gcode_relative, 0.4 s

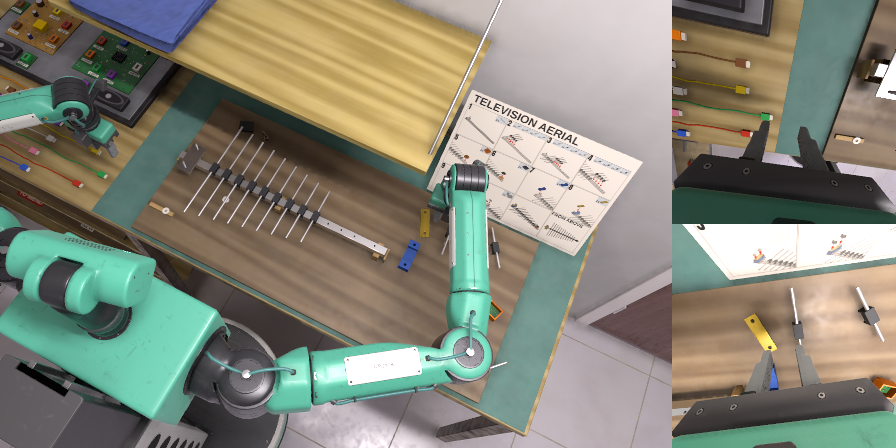R 648 -448 90, -1 0 -100, 6 -100 -1, 32. L 412 382 122, 1 0 -100, 1 -100 0, 40. Base. Camera 8 -413 1343, 37 15 -92, 45 -89 4

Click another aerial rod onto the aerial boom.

T1 G91 G1 X9.0 Y-22.0 Z-12.6 A0.0 B-0.2 C0.4 S32.0
